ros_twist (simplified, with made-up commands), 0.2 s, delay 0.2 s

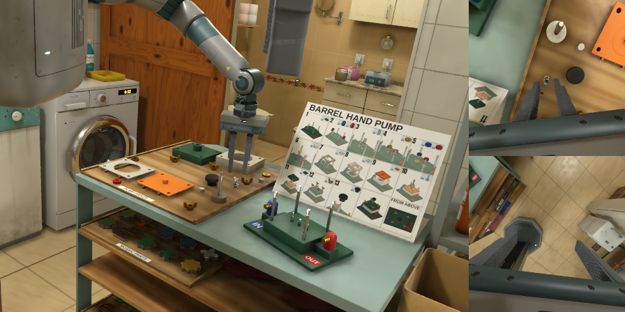R 435 -289 496, 0 0 -100, 0 -100 0, 128. L 413 556 69, 0 0 -100, -100 5 0, 30. Camera 411 -687 530, -1 95 -32, 99 5 11

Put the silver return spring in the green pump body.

right_twist: {linear: {x: 0.000, y: 0.000, z: 0.000}, angular: {x: 0.00, y: 0.00, z: 0.00}}
right_gripper: {position: 0.128}
left_twist: {linear: {x: -0.001, y: 0.000, z: -0.065}, angular: {x: 0.00, y: 0.00, z: 0.00}}
left_gripper: {position: 0.030}
